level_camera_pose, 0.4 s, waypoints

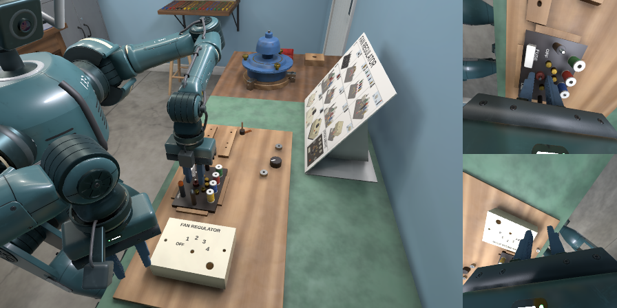R -168 406 214, 0 100 1, -88 0 -47, 30. L -108 502 495, -1 100 -2, 98 1 -20, 22. Base. Camera 548, -2 65 76, 100 3 0
R458602303500600501412500453030 L473626374499600498598501480022 B500500500

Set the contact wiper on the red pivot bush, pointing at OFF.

R458601303 L479613384499600498591500458032
